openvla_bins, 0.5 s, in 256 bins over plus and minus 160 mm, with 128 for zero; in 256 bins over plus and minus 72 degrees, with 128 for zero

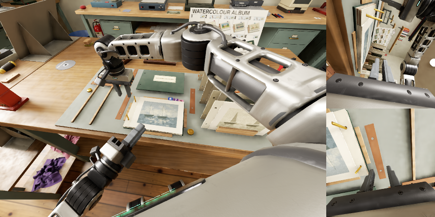R -179 -69 540, 0 62 79, -99 -12 9, 34. L -73 67 387, 55 -68 49, -7 -62 -78, 10. Base. Head -20 52. Camera 433, 0 -62 -79

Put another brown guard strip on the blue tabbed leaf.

129 131 132 128 128 128 80 128 128 128 128 128 128 23 128 128 128 128 128
